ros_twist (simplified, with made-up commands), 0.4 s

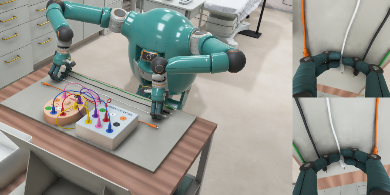R 478 -306 12, 7 -11 -99, 99 -13 8, 5, tips 0 -11 129, 12 7 130, -12 15 130. L 480 225 9, 6 13 -99, -98 -20 -9, 2, tips 0 10 126, 12 -8 127, -12 -10 129. Base. Camera 1681 721 912, -77 -36 -53, -47 88 9

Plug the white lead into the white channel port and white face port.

right_twist: {linear: {x: 0.000, y: 0.000, z: 0.000}, angular: {x: 0.00, y: 0.00, z: 0.00}}
right_gripper: {position: 0.000}
right_thumb: {thumb_x: 0.000, thumb_y: 0.020, thumb_z: -0.016}
right_index: {index_x: 0.000, index_y: -0.018, index_z: -0.013}
right_middle: {middle_x: 0.000, middle_y: -0.024, middle_z: -0.010}
left_twist: {linear: {x: 0.000, y: 0.000, z: 0.000}, angular: {x: 0.00, y: 0.00, z: 0.00}}
left_gripper: {position: 0.000}
left_thumb: {thumb_x: 0.000, thumb_y: -0.003, thumb_z: -0.002}
left_index: {index_x: 0.000, index_y: 0.006, index_z: -0.001}
left_middle: {middle_x: 0.000, middle_y: 0.003, middle_z: -0.002}
cmd_vel: {linear: {x: 0.000, y: 0.000}, angular: {z: 0.000}}
